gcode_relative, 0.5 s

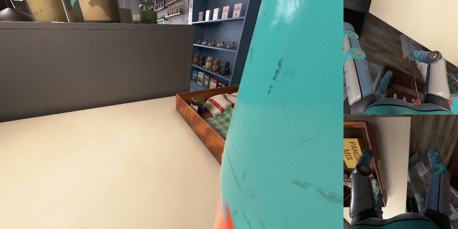R -125 -498 181, 0 0 -100, -10 100 0, 126, tips 0 -72 123, 73 0 123, 0 73 123, -73 0 123. L 350 202 228, 0 -1 -100, 59 -81 1, 58, tips 0 35 123, 97 0 108, 0 -36 123, -96 0 108. Base. Head -59 31. Camera 121 -77 294, 43 -73 -52, -86 -51 0

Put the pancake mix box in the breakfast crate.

M2
